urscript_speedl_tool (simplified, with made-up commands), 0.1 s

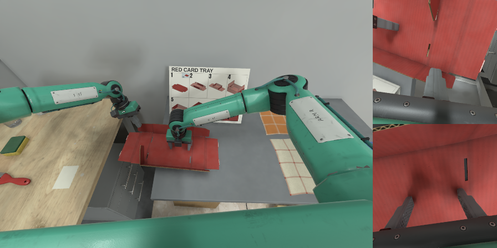R -32 652 385, 0 100 0, 100 0 -9, 80. L -240 573 469, 36 92 -15, -93 36 4, 0. Base. Head -4 50. Camera 1527, 0 77 64, 100 0 0

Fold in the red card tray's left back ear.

right: speedl(in_tool([0.000, 0.000, 0.000, 0.00, 0.00, 0.00]), a=5)
right: rq_move(69)
left: speedl(in_tool([-0.148, 0.031, -0.026, -0.09, 0.37, -0.05]), a=5)
left: rq_move(255)
set_base([0.000, 0.000, 0.00])
set_head([0.00, 0.00])
